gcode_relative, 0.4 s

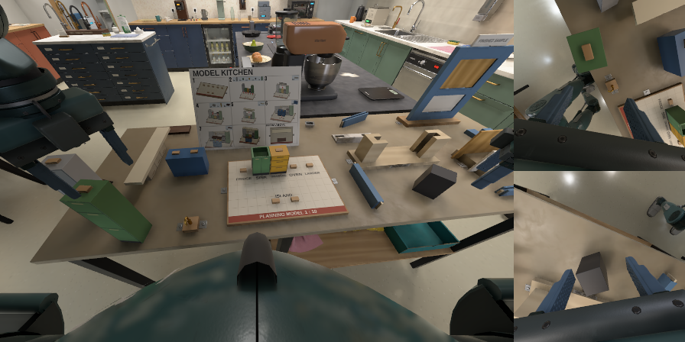R 402 -578 140, 1 1 -100, -67 74 0, 78. L 305 267 251, 1 1 -100, 85 -52 0, 78. Base. Head 0 47. Camera 108 0 466, 68 0 -73, 0 -100 0

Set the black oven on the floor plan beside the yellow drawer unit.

M100 (base) -3.6 -35.7 5.8
